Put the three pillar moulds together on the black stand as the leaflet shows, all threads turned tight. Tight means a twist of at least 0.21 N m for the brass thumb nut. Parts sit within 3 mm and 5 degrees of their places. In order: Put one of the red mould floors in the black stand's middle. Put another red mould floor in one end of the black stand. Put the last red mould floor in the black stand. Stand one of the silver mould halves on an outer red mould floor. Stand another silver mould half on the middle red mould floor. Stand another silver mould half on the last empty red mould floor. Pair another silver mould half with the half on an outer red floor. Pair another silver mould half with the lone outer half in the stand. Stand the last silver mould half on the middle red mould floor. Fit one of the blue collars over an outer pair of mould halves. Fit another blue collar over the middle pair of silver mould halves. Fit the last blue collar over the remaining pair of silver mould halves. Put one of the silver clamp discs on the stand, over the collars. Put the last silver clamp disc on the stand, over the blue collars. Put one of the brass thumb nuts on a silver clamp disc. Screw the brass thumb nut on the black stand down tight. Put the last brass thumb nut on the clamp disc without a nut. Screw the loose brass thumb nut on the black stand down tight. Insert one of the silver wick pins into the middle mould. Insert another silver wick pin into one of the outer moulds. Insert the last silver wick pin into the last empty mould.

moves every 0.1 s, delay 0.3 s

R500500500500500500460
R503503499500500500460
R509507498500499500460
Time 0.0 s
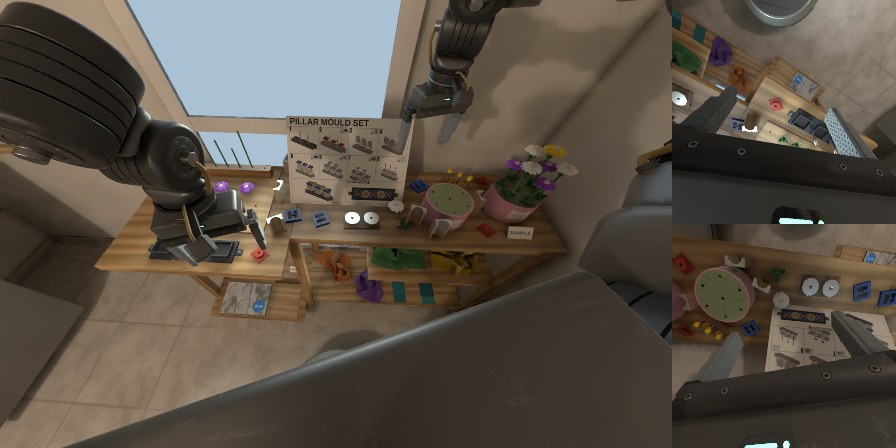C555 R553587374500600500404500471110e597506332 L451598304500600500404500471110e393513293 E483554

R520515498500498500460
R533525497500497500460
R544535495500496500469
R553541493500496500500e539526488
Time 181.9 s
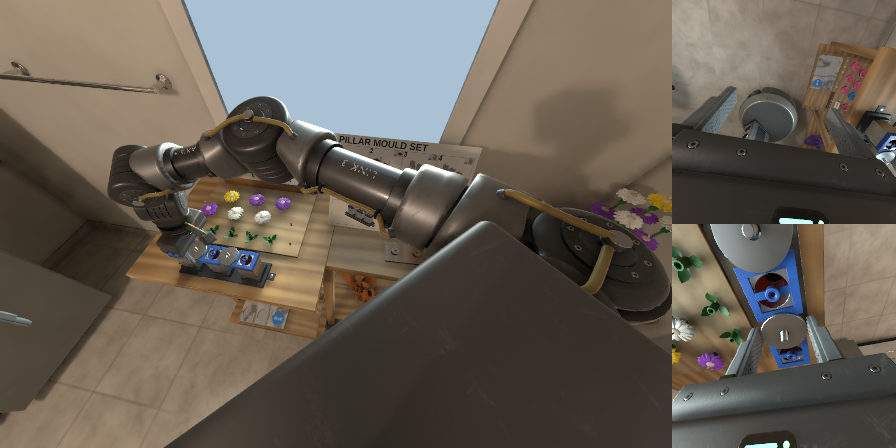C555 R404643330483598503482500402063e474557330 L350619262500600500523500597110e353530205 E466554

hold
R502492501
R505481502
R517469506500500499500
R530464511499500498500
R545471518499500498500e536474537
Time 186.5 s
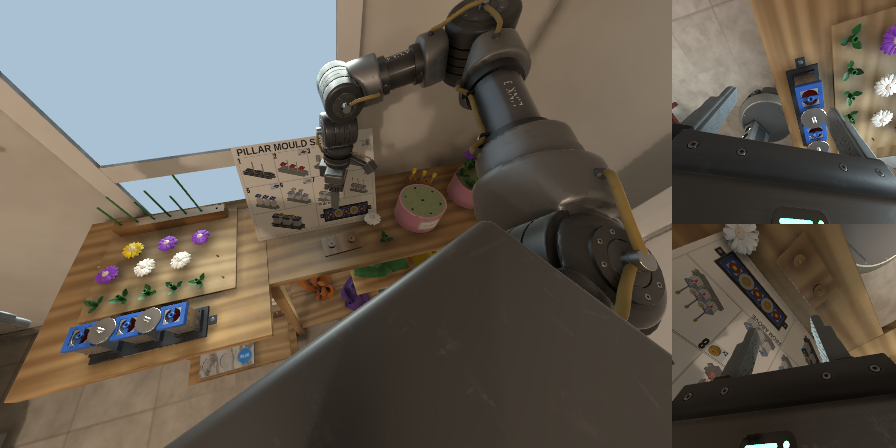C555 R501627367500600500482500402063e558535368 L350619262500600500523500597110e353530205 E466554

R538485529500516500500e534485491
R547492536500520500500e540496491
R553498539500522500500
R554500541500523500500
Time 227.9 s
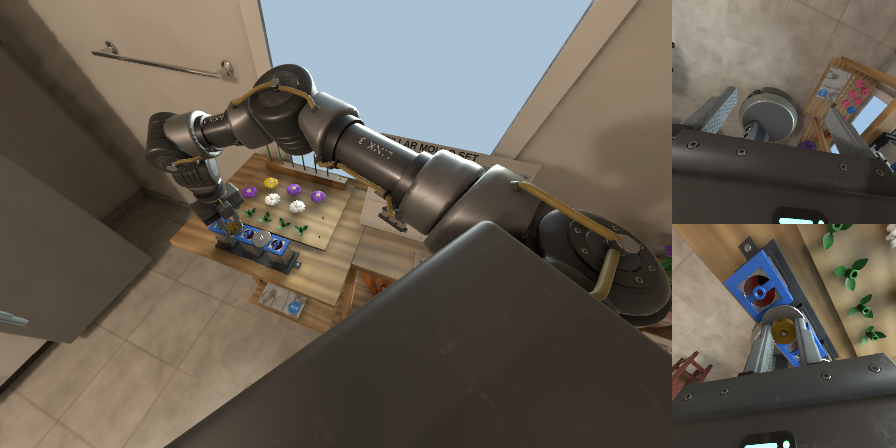C555 R425640347500600500580500560027e483551341 L350619262500600500523500597110e353530205 E466554

R500500502500558500500
R501500502500558500500e501502500
R501500502500558500500e500498500
R501500502500558500500e500496499
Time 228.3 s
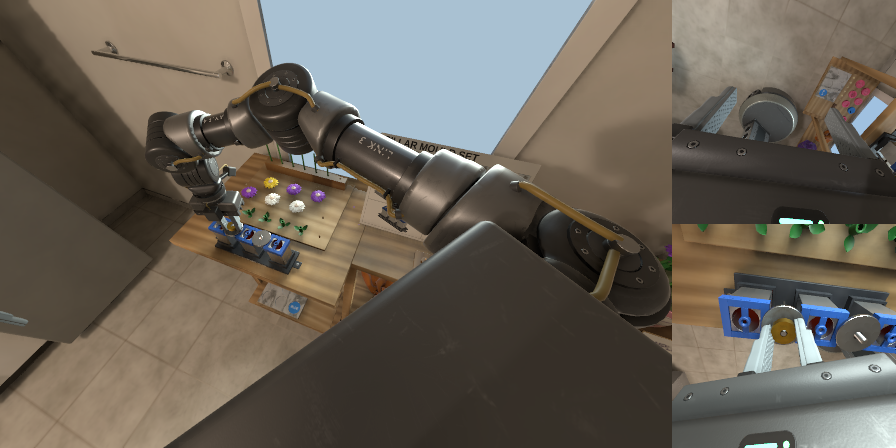C555 R425639347500600500597500477027e483551341 L349618262500600500523500597110e353529205 E466554

R501499502500556500500e500498499
R501499502500545500500
R502499502499532500500e500501500
R502499501499527500500e499497499 Le500500500
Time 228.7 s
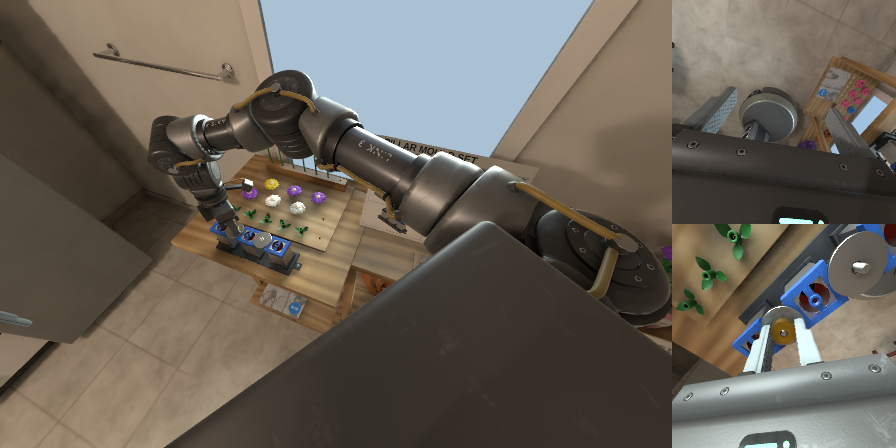C555 R425641347499600500555500416027e483552341 L350619262500600500523500597110e353530205 E466554

R502499501500526500500
R502499501500526500500e500500500
R502499501500526500500e499497499 Le500499500
R502499501500525500500
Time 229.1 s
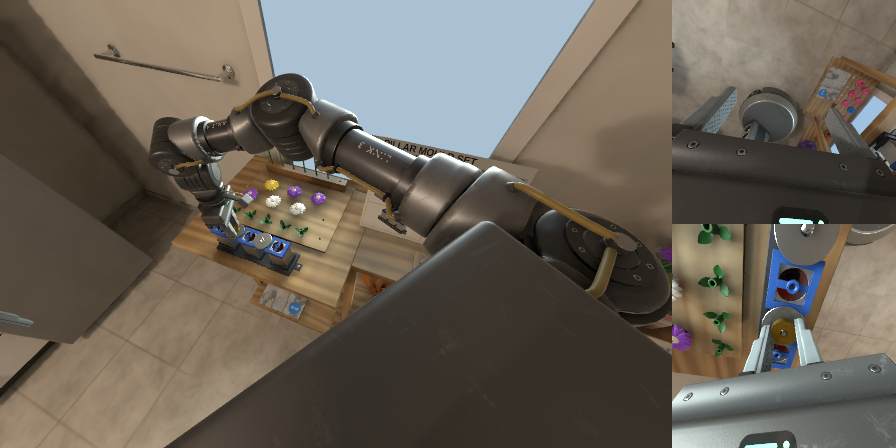C555 R425641347499600500502500400027e483552340 L350620262500600500523500597110e353530205 E466554

R502499501500525500500
R502499501500526500500e501498501
R502499501500525500500
R501499501500519500500
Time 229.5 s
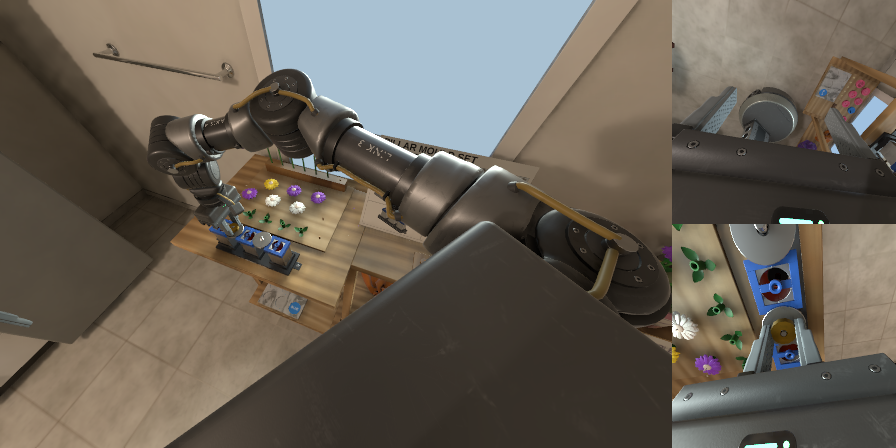C555 R425640347499600500464500407027e483552341 L350619262500600500523500597110e353530205 E466554

R501499501500513500500
R501499501500510500500
R501499501499509500500
R501499501499509500500
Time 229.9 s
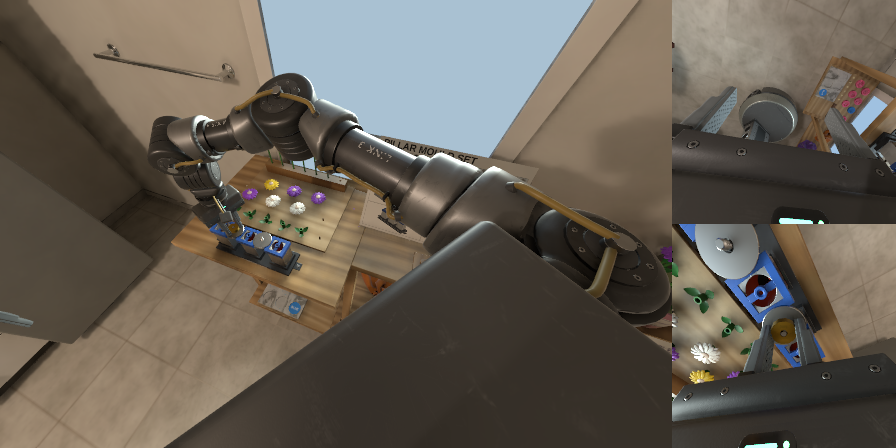C555 R425641347500600500434500425027e483554341 L350620262500600500523500597110e353531205 E466554

R501499501500508500500
R501499501500506500500
R501500500500498500500
hold
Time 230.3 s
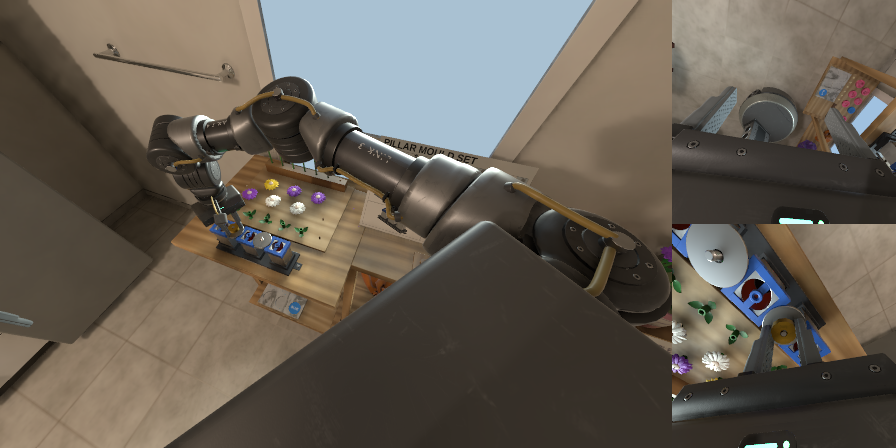C555 R425641348500600500426500433027e483554341 L350620262500600500523500597110e353531205 E466554

hold
hold
hold
R501500500500499500510
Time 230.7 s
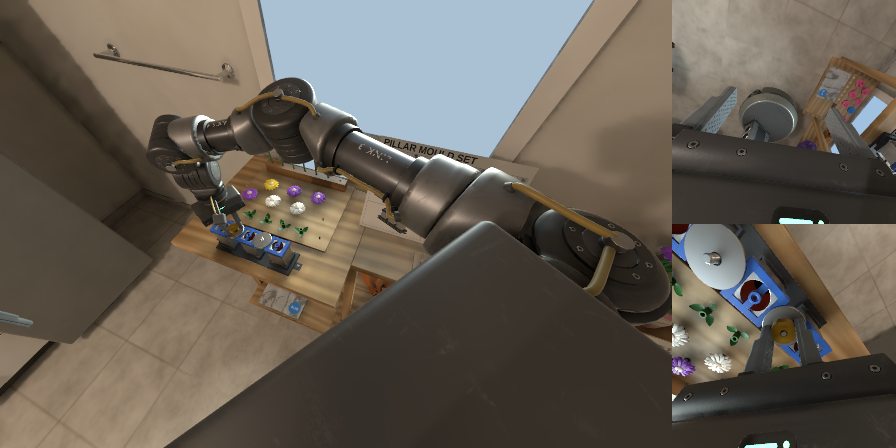C555 R425641347500600500425500434027e483555341 L350620262500600500523500597110e353531205 E466554

hold
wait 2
R500500500500492500500
R500500500500472500500
R500499500500456500500
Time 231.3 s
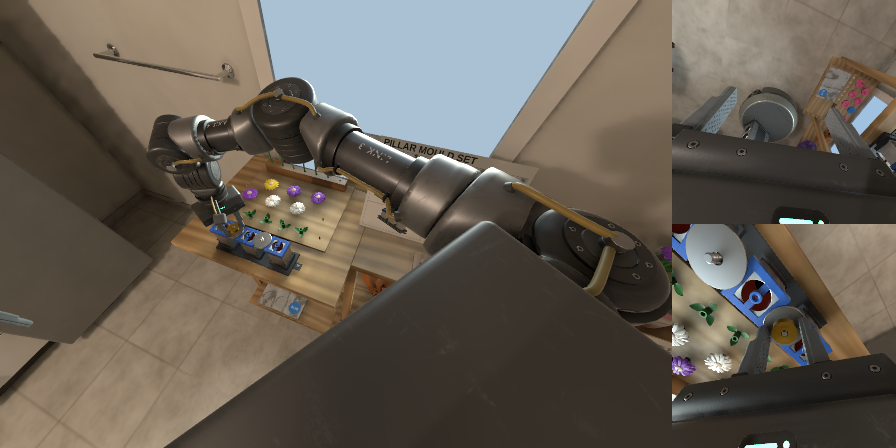C555 R425641348500600500425500434037e483555341 L349620262500600500523500597110e353531205 E466554

R500499500500450500500
R500499500500449500500e498486498
R500500499500449500500
R500499500500449500500
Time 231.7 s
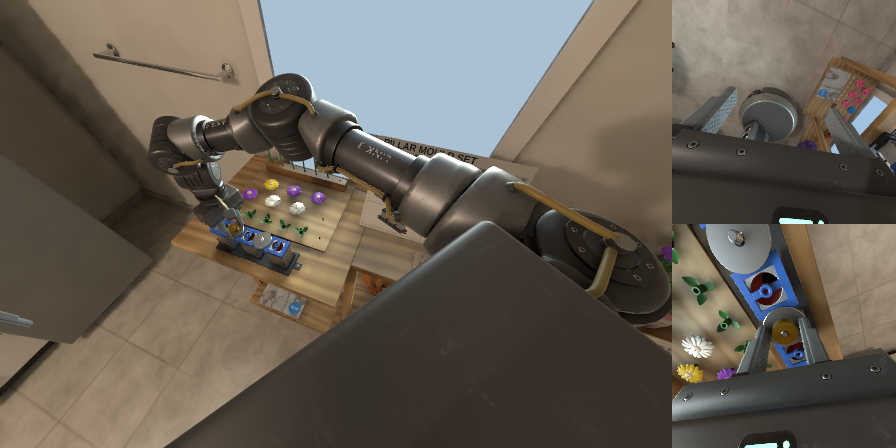C555 R425641348500600500463500407037e483552340 L349620262500600500523500597110e353531205 E466554

R500500500500449500500
R501500500500449501500e501493500
R501500500500449501500e502497502
R501499501500457500477
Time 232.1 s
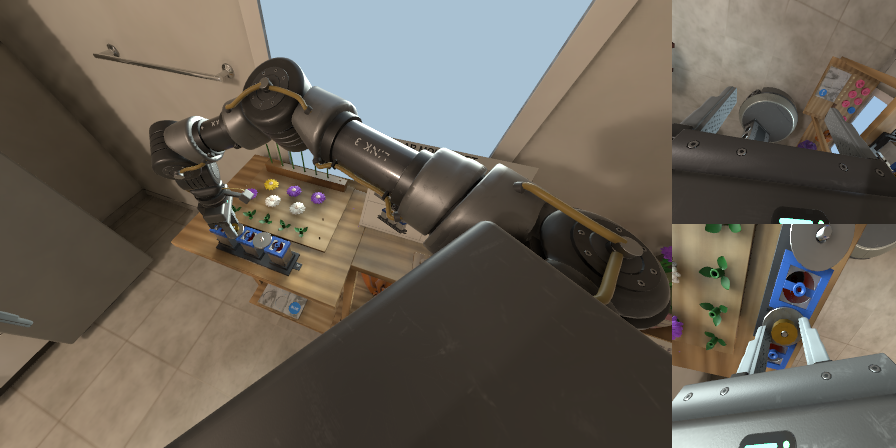C555 R425641348500600500530500405037e482547339 L349620262500600500523500597110e353531205 E466554

R500499500500476500500e500500500
hold
hold
hold
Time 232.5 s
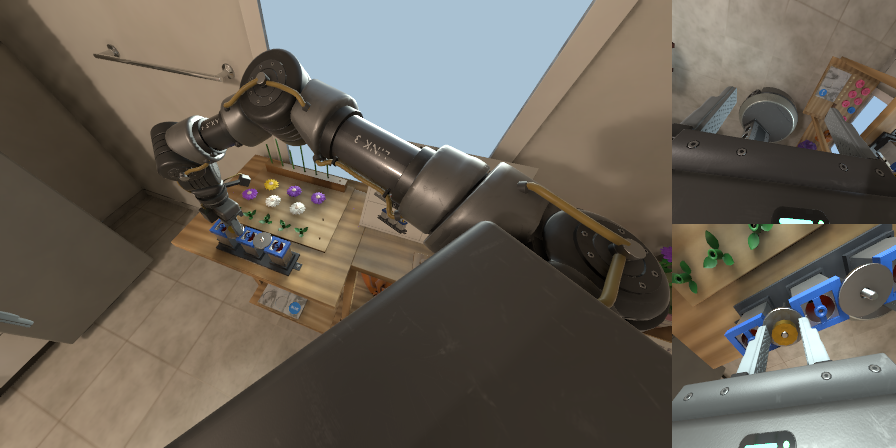C555 R425641348500600500586500448037e482545338 L349620262500600500523500597110e353531205 E466554

hold
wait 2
R500500500500514500500
R500500500500528500500
R500500500500534500500
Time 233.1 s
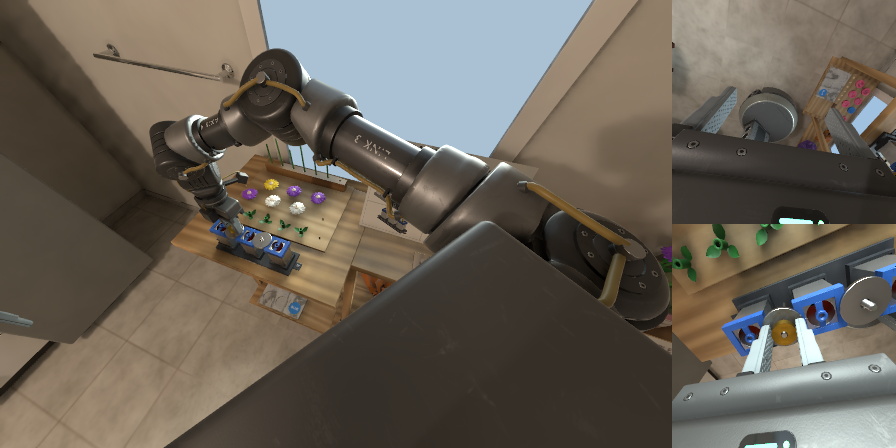C555 R425641348500600500589500454029e482546339 L349620262500600500523500597110e353531205 E466554

R500500500500531500500
R500501500500519500500
R500501500500507500500
hold
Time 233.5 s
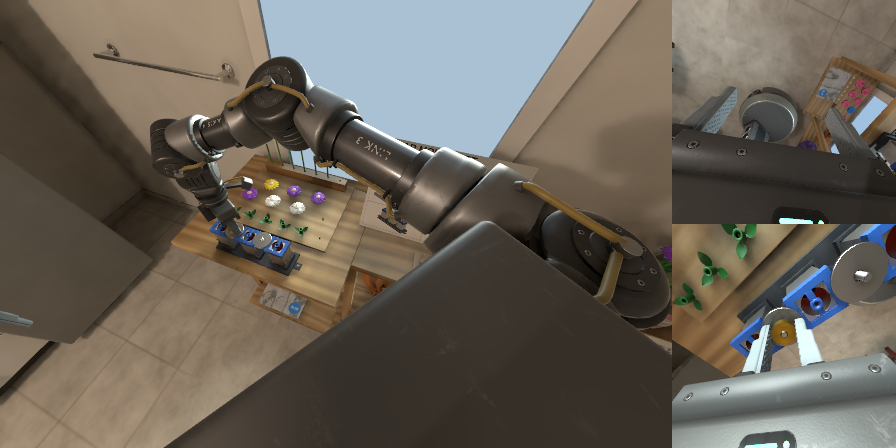C555 R425641347500600500564500424027e482548340 L349620262500600500523500597110e353531205 E466554

hold
R500500500500501500511
hold
hold
R500500500
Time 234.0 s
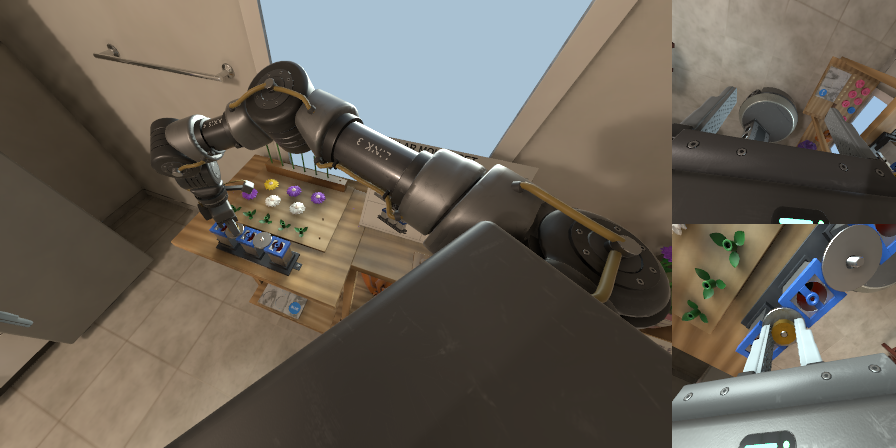C555 R425641347500600500556500417027e482549340 L349620262500600500523500597110e353531205 E466554

hold
hold
R500491500
R501481500
R508472502
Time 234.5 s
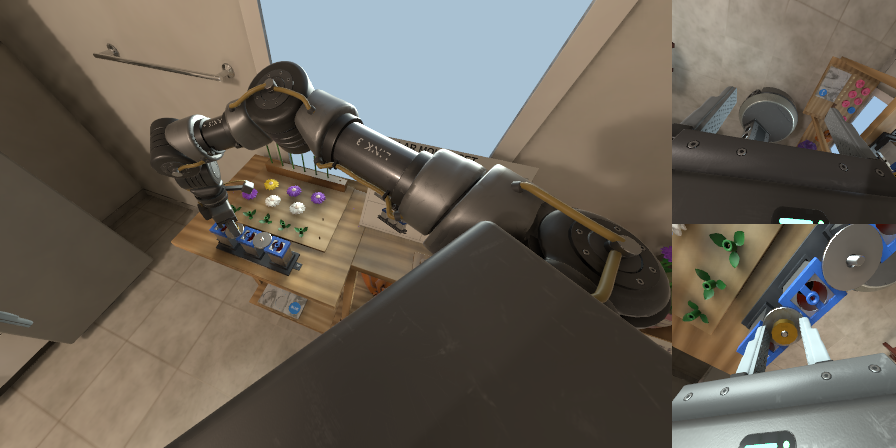C555 R425641347500600500555500417038e482549340 L349620262500600500523500597110e353531205 E466554

R517469504500502500500
R533478509500505500500e532478525
R548492513500506500500
R559498516500507500500
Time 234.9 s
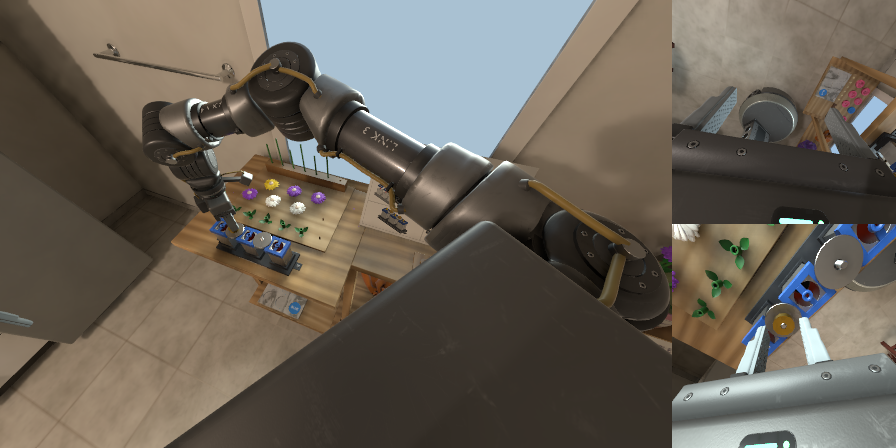C555 R429630348500600500554500416038e487542344 L350620262500600500523500597110e353531205 E466554

R565499517500508500500
R567500517499509500500e563496530
R567500516499508499500
R567500516500508499500
